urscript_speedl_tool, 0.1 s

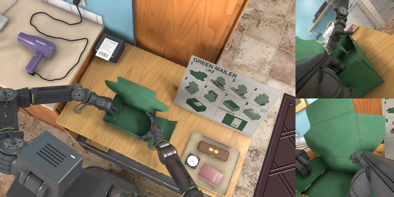R -3 1375 379, -77 55 32, 32 -11 94, 81, tips 14 -26 94, 17 104 94, 3 105 96, -9 106 92, -25 102 74. L -160 1398 460, 28 96 0, -92 26 29, 21, tips 13 -23 103, 20 -56 104, 5 -57 104, -8 -35 48, -18 -34 47. Base. Camera 2230, 2 94 35, 100 -2 0

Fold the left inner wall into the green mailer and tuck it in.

speedl(in_tool([0.000, 0.000, 0.000, 0.00, 0.00, 0.00]), a=5) # right
rq_move(0) # right
set_thumb([0.000, 0.000, 0.000]) # right
set_index([0.000, 0.000, 0.000]) # right
set_middle([0.000, 0.000, 0.000]) # right
set_ring([0.000, 0.000, 0.000]) # right
set_little([0.000, 0.000, 0.000]) # right
speedl(in_tool([-0.004, 0.003, 0.006, -0.20, -0.03, -0.01]), a=5) # left
rq_move(238) # left
set_thumb([0.000, 0.000, 0.000]) # left
set_index([0.000, 0.000, 0.000]) # left
set_middle([0.000, 0.000, 0.000]) # left
set_ring([0.000, -0.005, -0.011]) # left
set_little([0.000, 0.000, 0.000]) # left
set_base([0.000, 0.000, 0.00])
